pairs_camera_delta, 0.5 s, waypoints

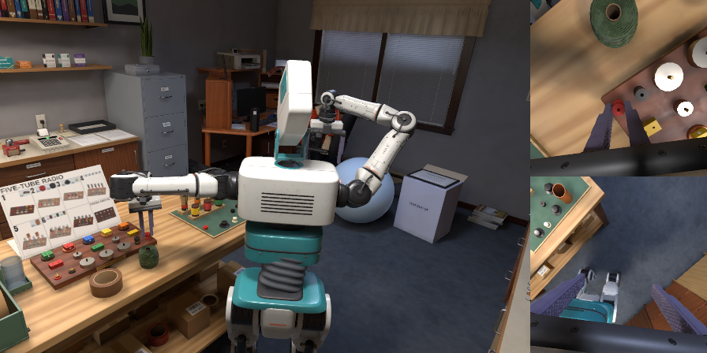R 243 -73 1496, -5 93 37, 100 7 -3, 128. L -513 246 1534, -5 93 37, -91 11 -40, 23. Base. Camera 884, 5 -93 -37

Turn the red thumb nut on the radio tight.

R: position x=+0 y=+0 z=+0 | L: position x=+0 y=+0 z=+0 rotation rx=-3.1 ry=+55.9 rz=+22.5 grip=-6 | base forward=+0 left=+0 turn_left=+0.0
